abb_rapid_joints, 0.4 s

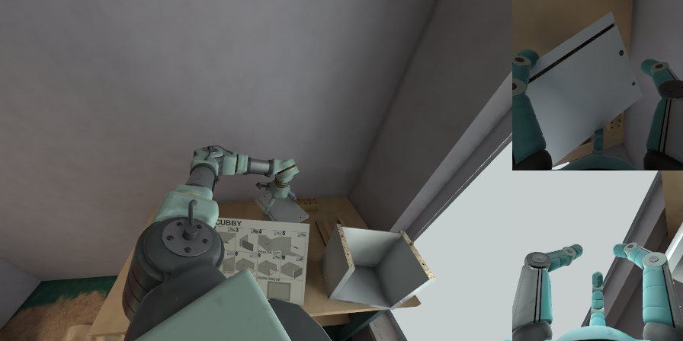R joints 45 45 -68 129 21 -88 12, 565 -171 1073, 92 10 -38, -8 100 5, 50, tips 0 -33 147, 29 17 147, -28 16 147. L joints 61 67 -76 94 -147 97 85, 465 512 948, 7 26 -96, 7 96 26, 142, tips 0 73 147, 81 -41 140, -79 -43 140. Torso joints 497. Base. Head 57 36. Camera 74 75 1548, 44 68 -59, 84 -55 0
T_ROB_R: MoveAbsJ [45.4,45.0,-67.7,128.5,21.2,-88.4,12.0], vmax, fine, tool0;
T_ROB_R: g_MoveTo 50.0;
T_ROB_R: Set_thumb [0.0,-32.8,146.6];
T_ROB_R: Set_index [29.0,16.6,146.6];
T_ROB_R: Set_middle [-28.5,16.3,146.7];
T_ROB_L: MoveAbsJ [60.8,67.2,-76.4,93.6,-147.0,96.9,85.5], vmax, fine, tool0;
T_ROB_L: g_MoveTo 142.1;
T_ROB_L: Set_thumb [0.0,73.3,146.5];
T_ROB_L: Set_index [80.6,-40.8,140.1];
T_ROB_L: Set_middle [-79.3,-43.3,140.1];
Set_torso [496.6];
Set_base [0.0,0.0,0.0];
Set_head [56.9,35.9];

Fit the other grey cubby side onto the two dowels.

T_ROB_R: MoveAbsJ [56.8,41.8,-75.0,122.8,11.2,-69.4,-4.0], vmax, fine, tool0;
T_ROB_R: g_MoveTo 49.9;
T_ROB_R: Set_thumb [0.0,-32.8,147.2];
T_ROB_R: Set_index [29.6,16.7,146.8];
T_ROB_R: Set_middle [-28.9,16.9,147.0];
T_ROB_L: MoveAbsJ [66.4,65.5,-76.3,94.4,-143.8,92.3,64.7], vmax, fine, tool0;
T_ROB_L: g_MoveTo 138.3;
T_ROB_L: Set_thumb [0.0,73.2,146.5];
T_ROB_L: Set_index [11.3,-38.6,143.2];
T_ROB_L: Set_middle [-9.6,-39.7,142.1];
Set_torso [498.0];
Set_base [-0.2,0.1,0.0];
Set_head [56.8,35.9];
